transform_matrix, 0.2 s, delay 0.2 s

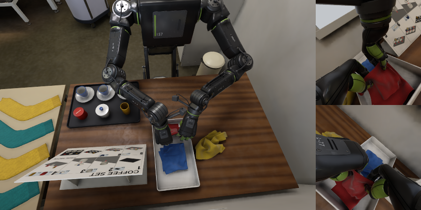R 593 -56 77, -31 6 -95, 94 16 -29, 0, tips 17 44 122, 21 59 124, 5 58 124, -13 55 122, -28 57 109. L 596 7 77, 7 -19 -98, -94 33 -13, 0, tips 15 -39 125, 24 -52 126, 5 -52 126, -13 -47 121, -28 -49 110. Base. Camera 776 -124 802, -44 5 -90, 9 100 1
right matrix: -0.133 0.942 -0.308 0.593 0.985 0.160 0.064 -0.056 0.109 -0.295 -0.949 0.077; gripper: 0.000; thumb: 0.017 0.044 0.122; index: 0.021 0.059 0.124; middle: 0.005 0.058 0.124; ring: -0.013 0.055 0.122; little: -0.028 0.057 0.109
left matrix: -0.343 -0.937 0.071 0.596 -0.927 0.325 -0.186 0.007 0.151 -0.129 -0.980 0.077; gripper: 0.000; thumb: 0.015 -0.039 0.125; index: 0.024 -0.052 0.126; middle: 0.005 -0.052 0.126; ring: -0.013 -0.047 0.121; little: -0.028 -0.049 0.110
base: 0.000 0.000 0.000

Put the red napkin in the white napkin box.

right matrix: -0.132 0.943 -0.304 0.603 0.985 0.159 0.064 -0.056 0.109 -0.291 -0.950 0.071; thumb: 0.017 0.056 0.116; index: 0.021 0.051 0.122; middle: 0.004 0.055 0.123
left matrix: -0.343 -0.937 0.073 0.605 -0.927 0.325 -0.186 0.009 0.151 -0.131 -0.980 0.071; thumb: 0.017 -0.064 0.114; index: 0.020 -0.037 0.120; middle: 0.004 -0.044 0.123; ring: -0.013 -0.048 0.121
